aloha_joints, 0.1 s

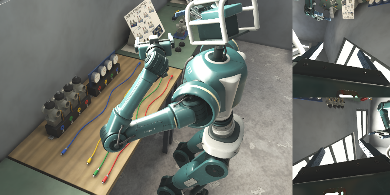R joints 8 48 66 134 -57 85 -5, 273 -311 441, 66 75 -7, -75 66 -2, 110. L joints 74 43 3 139 -77 78 41, 261 117 534, 42 -90 -10, 89 43 -13, 110. Torso joints 395. Base. Camera -90 992 1023, 31 -71 -64, -92 -40 1
[1.291, 0.750, 0.054, 2.424, -1.339, 1.365, 0.720, 1.00, 0.141, 0.838, 1.158, 2.343, -1.000, 1.480, -0.082, 1.00, 0.395, 0.000, 0.000, 0.000]

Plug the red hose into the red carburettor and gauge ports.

[1.283, 0.750, 0.056, 2.421, -1.333, 1.370, 0.700, 1.00, 0.145, 0.831, 1.141, 2.338, -1.005, 1.478, -0.111, 1.00, 0.394, 0.000, 0.000, 0.000]
